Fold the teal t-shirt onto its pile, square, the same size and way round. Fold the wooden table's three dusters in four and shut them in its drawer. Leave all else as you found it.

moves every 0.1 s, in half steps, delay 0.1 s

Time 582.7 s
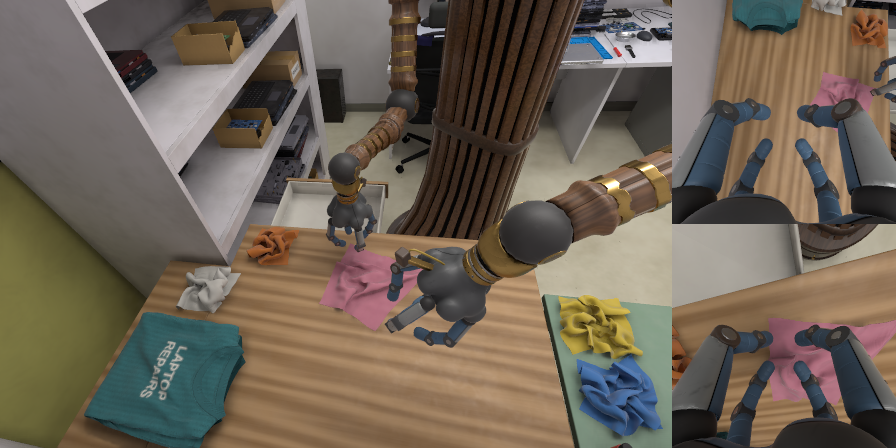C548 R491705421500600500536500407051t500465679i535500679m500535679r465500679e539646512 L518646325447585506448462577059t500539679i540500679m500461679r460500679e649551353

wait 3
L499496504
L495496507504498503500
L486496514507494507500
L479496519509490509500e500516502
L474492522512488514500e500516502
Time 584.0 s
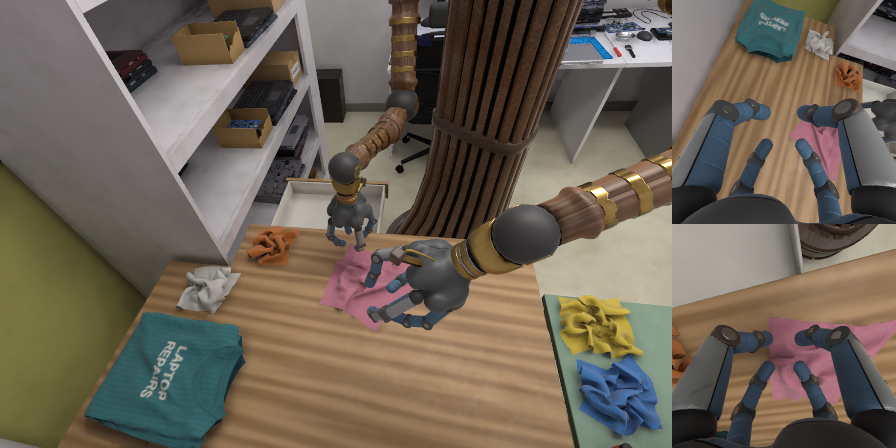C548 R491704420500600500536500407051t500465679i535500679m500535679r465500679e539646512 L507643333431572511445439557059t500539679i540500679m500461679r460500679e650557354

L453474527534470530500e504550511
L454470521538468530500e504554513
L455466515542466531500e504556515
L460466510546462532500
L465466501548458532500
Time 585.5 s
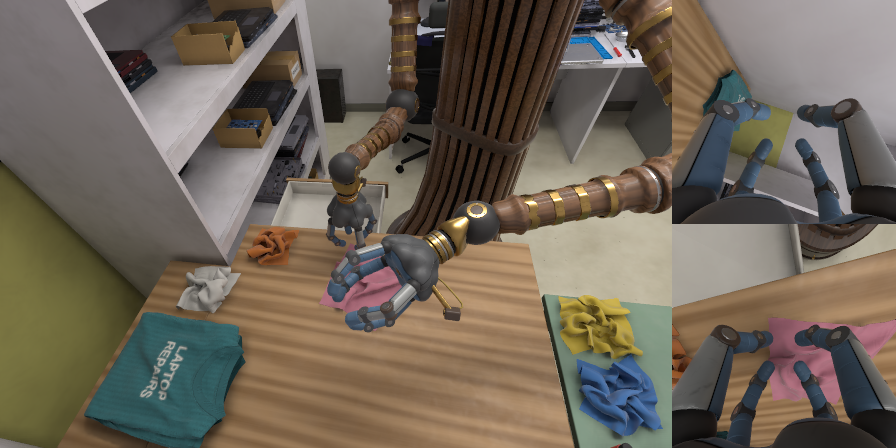C548 R491704420500600500536500407051t500465679i535500679m500535679r465500679e539646512 L492634323415519452537457418059t500540679i540500679m500461679r460500679e653599370

L549580508563448514500e489548533
L553588525563450512500e489546533
L552594539562450508500e486548534
L552592553560452504500e484546536
L552590567559454501500e482542534
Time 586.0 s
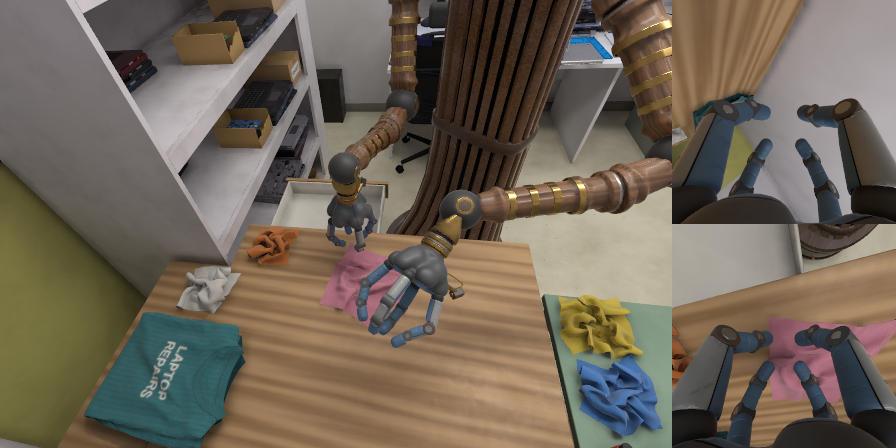C548 R491705420500600500536500407051t500465679i535500679m500535679r465500679e539646512 L507659325440546435577512438059t500540679i540500679m500461679r460500679e652614381

L550586581555456499500e482538534
L546578590554460494500e480536533
L543570596552462492500e481534531
L541560600548466490500e481532529
L538548603544470489500e481528529
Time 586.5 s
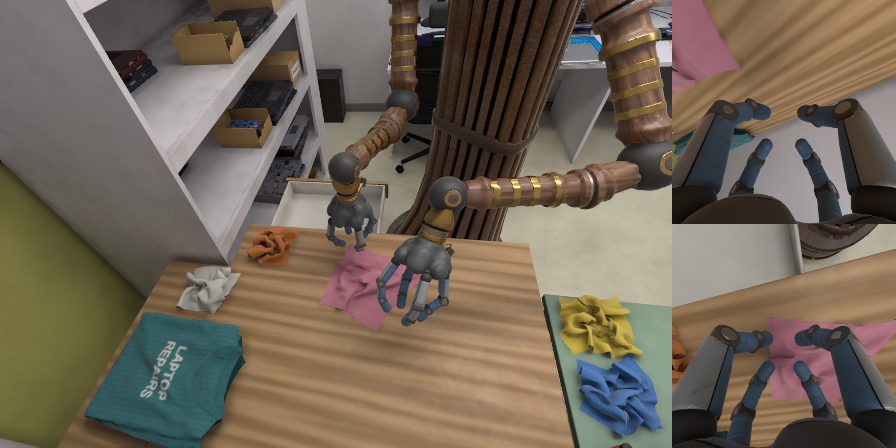C548 R491705420500600500536500407051t500465679i535500679m500535679r465500679e539646512 L522684347466579449594532486059t500540679i540500679m500461679r460500679e650625392

L536538601540472488500e481526527
L533530598537476486500e480524525
L529522594535480485500e480522525
L527514585531482487500e482518523
L524508577526486488500e485516520
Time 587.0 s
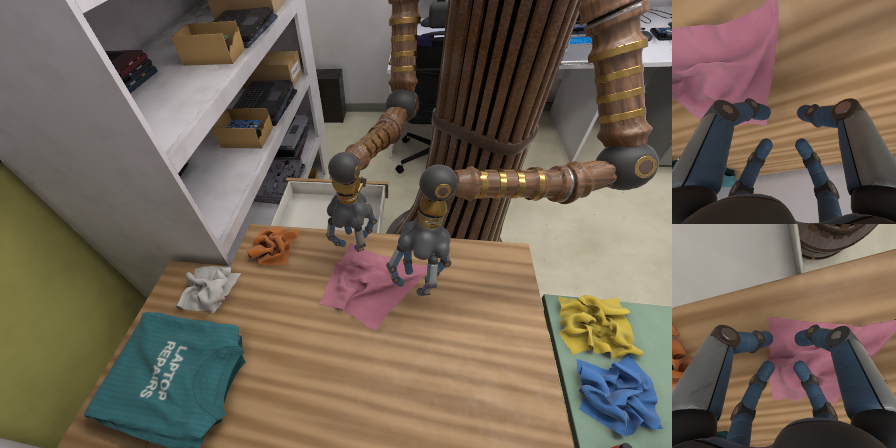C548 R491704420500600500536500407051t500465679i535500679m500535679r465500679e539646512 L532695376485596476596520521059t500540679i540500679m500461679r460500679e647633401

L521504570524488488500e485516518
L519500560520490489500e486514514
L514498549516492490500
L510498538513496492500
L508498528509498495500
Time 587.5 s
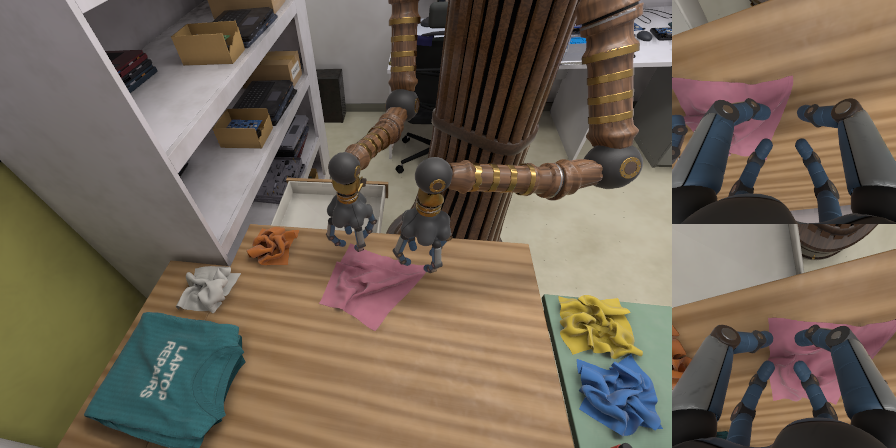C548 R491705420500600500536500407051t500465679i535500679m500535679r465500679e539646512 L539696394497600495594505534059t500540679i540500679m500461679r460500679e644637407

L505498519505498497500
L502498511
L501498504
hold
hold
hold
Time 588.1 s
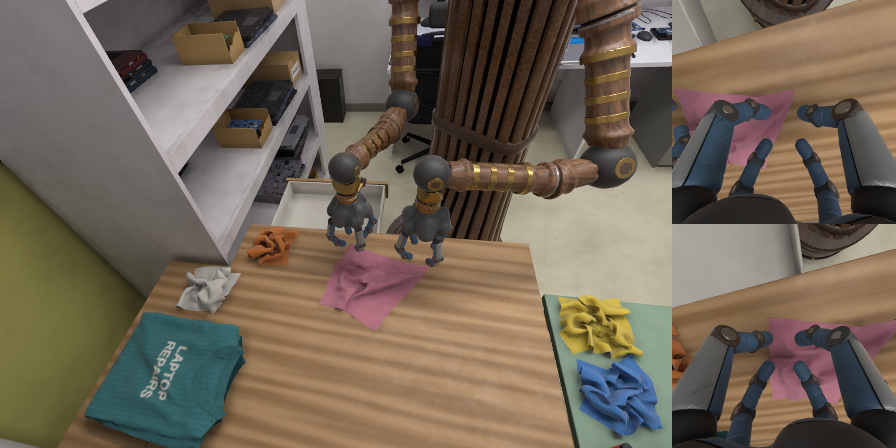C548 R491705420500600500536500407051t500465679i535500679m500535679r465500679e539646512 L540696398500600500593500536059t500540679i540500679m500460679r460500679e644638408

hold
L500500502
L500500500
hold
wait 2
R499508504500502500500t500502499i497500499m500497499r503500499 L495514503500502500500t500495500i494500500m500505500r506500500
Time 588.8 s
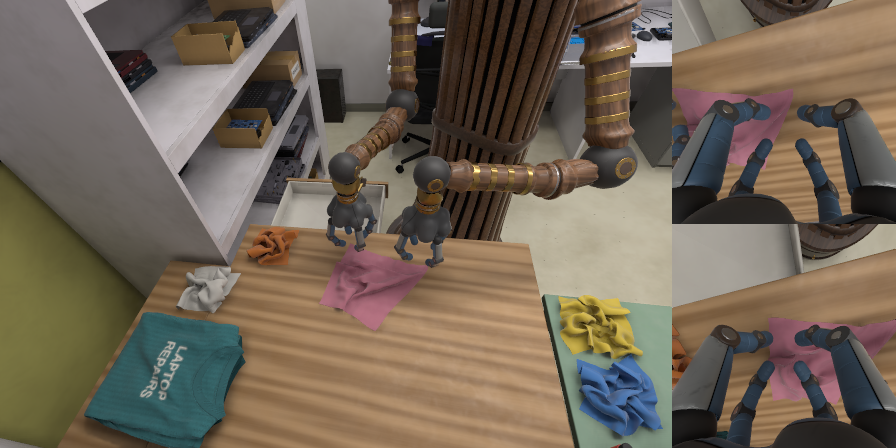C548 R491705420500600500536500407051t500465679i535500679m500535679r465500679e539646512 L540696398500600500593500536059t500540679i540500679m500460679r460500679e643638408

R497520504500504500500t500507497i491500496m500490496r510500496 L489530504500504500500
R498526502500506500500t500502499i497500499m500497499r504500499 L485538506500506500500t500495500i494500500m500505500r506500500
R498528500500506500500t500506498i491500497m500491497r509500497 L485544504500506500500t500498499i496500498m500503499r504500498
R498532502500506500500t500509496i486500494m500487494r514500494 L488548502500506500500t500492497i488500495m500512496r512500495
R499532504498506500500t500498502i504500502m500504502r495500502 L491548505500506500500t500498500i496500499m500503499r504500499
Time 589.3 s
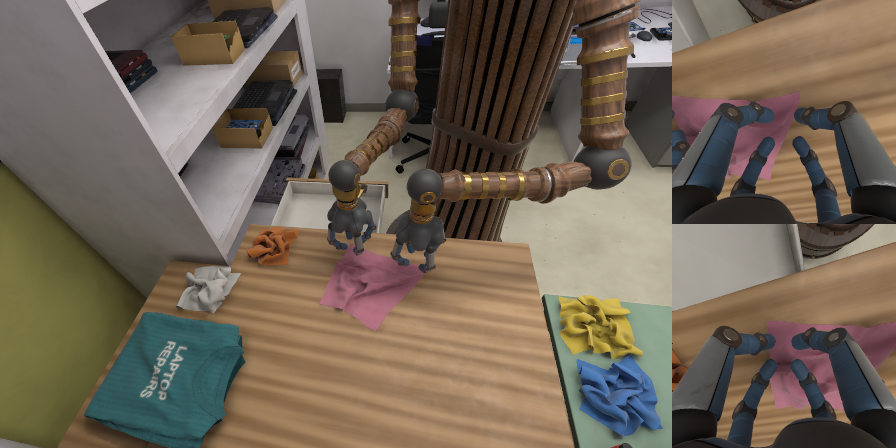C548 R490711420500600501532500405036t500471677i527500676m500526676r474500676e539646512 L537706398500600500595500532047t500533678i532500678m500466678r468500678e641638408

R499530504t500494503 L495546505500506500500t500494498i491500497m500509497r509500497
R502530502 L497544504t500503502i506500503m500495503r494500503
R502526502 L500540502500502502500m500495502
R500520502500500502500 L502534502
R500510502 L502518502
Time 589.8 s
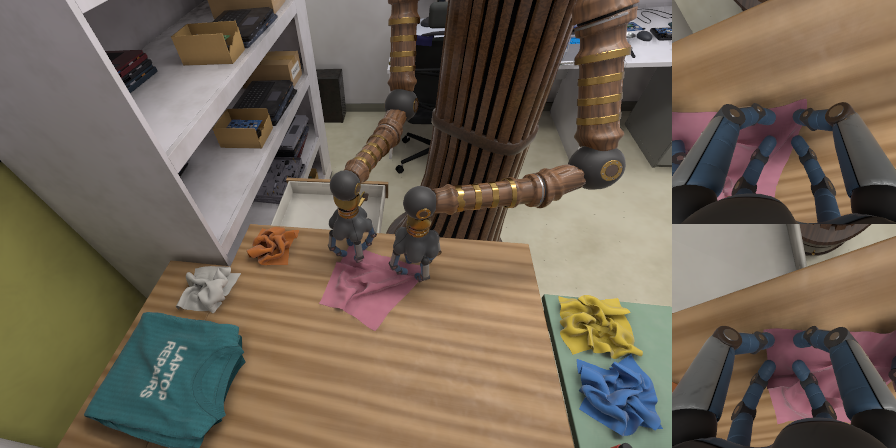C548 R490720420500600500530500405045t500468679i532500678m500532679r468500679e539646513 L536719399500600501596499528044t500532679i531500679m500468678r469500679e639639409

R502502502 L500504502i501500500
hold
hold
hold
R500502502 L500500502
R500504502 L500502502
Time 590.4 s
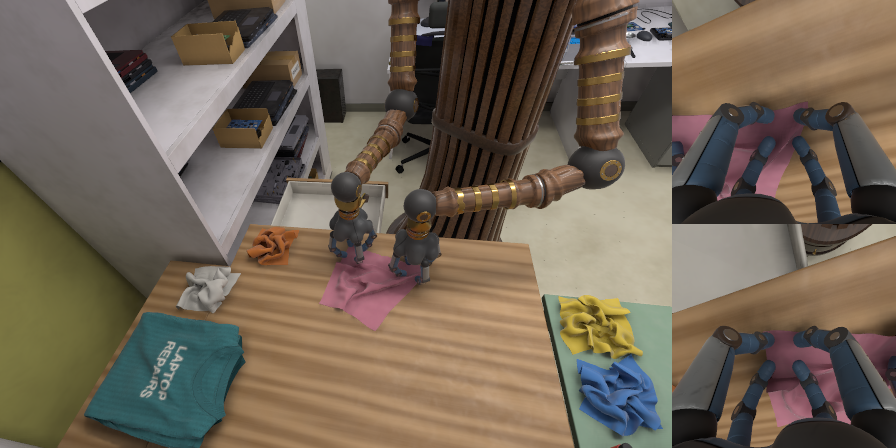C548 R490721420500600500530500405045t500468679i532500679m500532679r467500679e539647513 L536721399500600501596500528046t500532679i533500679m500467679r468500679e639639410

R500504502 L501504504
R500504502 L501504504
hold
R499504504 L500504502t500501500
Rm500501500 Lr499501500
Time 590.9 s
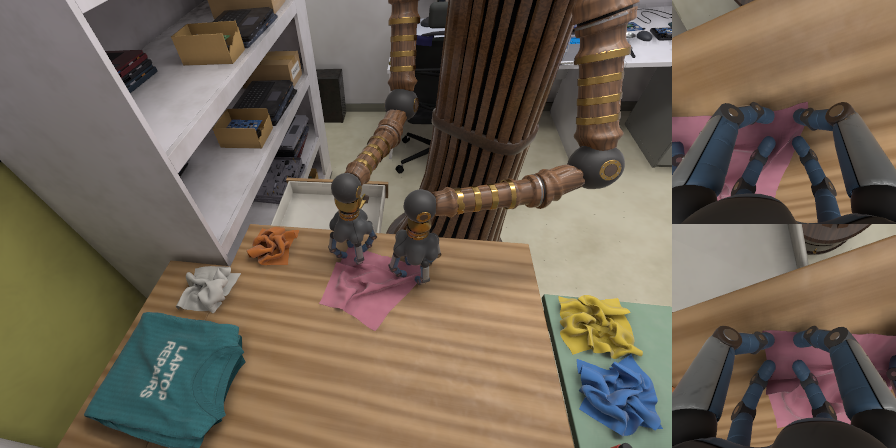C548 R490722420500600500530500405045t500468679i532499678m500532678r468500678e539646513 L536721399500600501596500528045t500532679i532500679m500467679r468499679e639639410

Ri501501501
hold
Rm499501501 Lt500501501
R502504502m499501501r498500501 Lm500500501
Li501500501
Rm500502501 Lt500502501r499501500
Rr498501501
Rt500502500i498501501m500498501r501501501 Lt500498500i498500500m500503500r502500500
Rt500505500i496500500m500496500r504501500 Lt500495500i495500500m500505500r504500500
Ri495500500m500495500r505501500 Lm500505500r505500500
Rt500505500i495500500m500495500r505500500 Lt500495500i495500500m500505500r505500500
Rt500505500i496500500m500495500r504500500 Lt500496500i495500500m500505500r505500500
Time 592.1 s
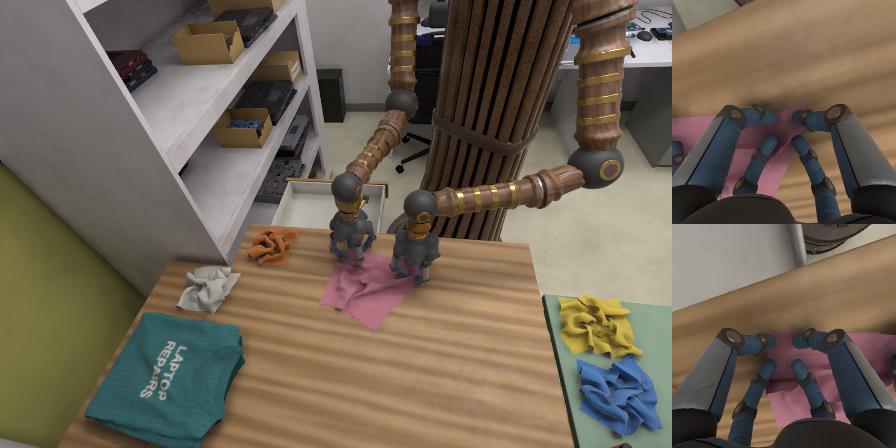C548 R490722420500600500530500405038t500472679i529500679m500529679r471500679e539646513 L536721399500600501596500528037t500528679i529500679m500472679r470500679e639639410

R499504506t500505500i496500500m500495500r504500500 Lt500496500i495500500m500505500r505500500
Rt500505500i495500500m500495500r504500500 Lt500496500i495500500m500505500r505500500
Rt500505500i495500500m499495500r504500500 Lt500496500i495500500m500506500r505500500
Rt500505500i495500500m499500500r505500500 Lt500496501i495500500m499500500r505500500
Rt500505500i495500500r505500500 Lt500496501i494500500r505500500
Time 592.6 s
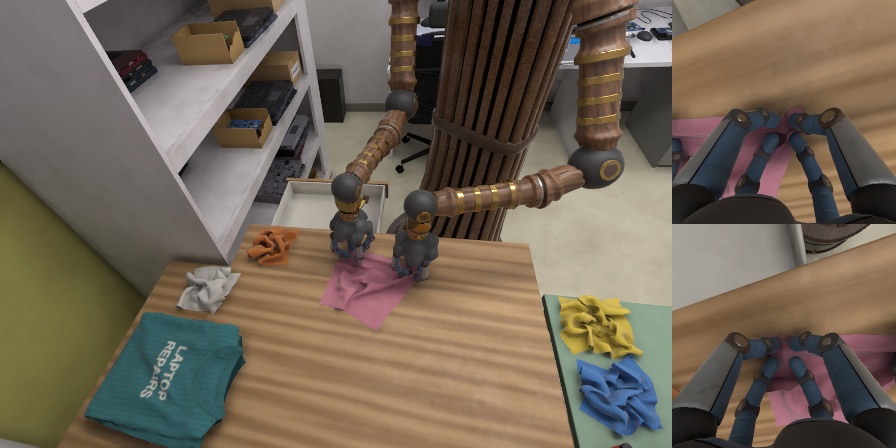C548 R490721420500600499530499405025t500479679i523500679m501524679r477500679e539646513 L536721399499600501596500528025t500522679i522500679m501477679r477500679e639640410

Rt500505500i494500500r505500500 Lt500495500i494500500r505500500
Rt500505500i499499500r505500500 Lt500495500i497501500r506500500
Rt500505500i500499499r505500500 Lt500494500i500501500r506500500
Rt500505500r505500500 Lt500495500r506500500
Rt500505500r505500500 Lt500494499i500501499r507500499
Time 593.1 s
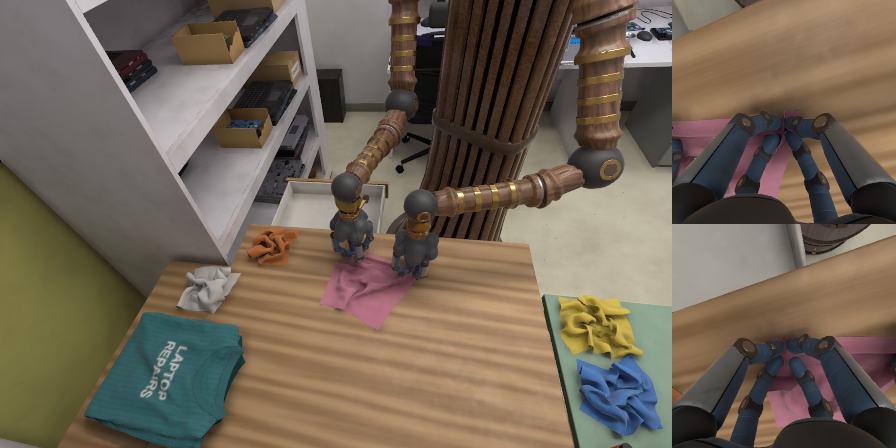C548 R490721420500600500530500405018t500487679i520501679m500524679r484500679e539646513 L536721399500600501596500528019t500514679i518499680m500476679r484500680e639640410

Rt500506500r501500500 Lt500498499i497502499m500502499r503501498
L502504500t500492495i488501494m500511495r512501493
Rt500507496i491499496m500490496r511498495 Lt500487492i481501490m500519491r520502488
Rt500512492i482499491m500482491r520497490 L500504500t500484490i477500486m500522488r525502484
Rt500516489i477499487m500477488r526497485 L500504502i478501487
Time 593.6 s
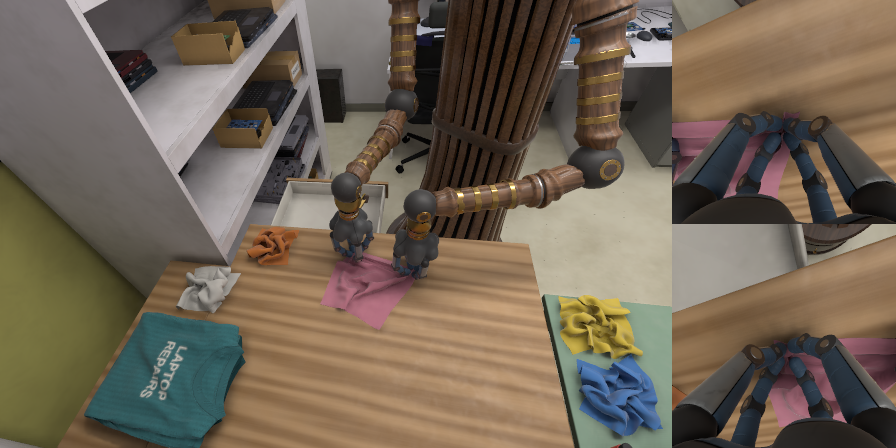C548 R490721420500600500530500405011t500492680i519501678m500523678r486503679e539646513 L536721399500600501596500528009t500511679i516499678m500482677r486497679e639640410

hold
Lr524503485
hold
R499506504i483498490 L502504502
hold
hold
